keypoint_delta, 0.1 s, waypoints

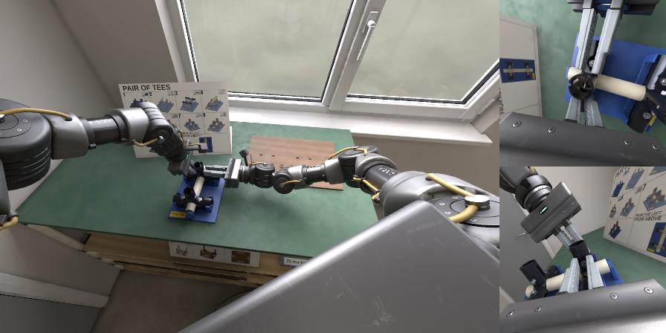R -154 572 449, -99 0 11, 11 17 98, 15. L -211 572 453, 11 96 25, -11 26 -96, 8. Base. Camera 655, 0 77 63, 100 0 0

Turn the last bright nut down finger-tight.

R500501498500511501500489501 L500500501501497507499501492 B500500500
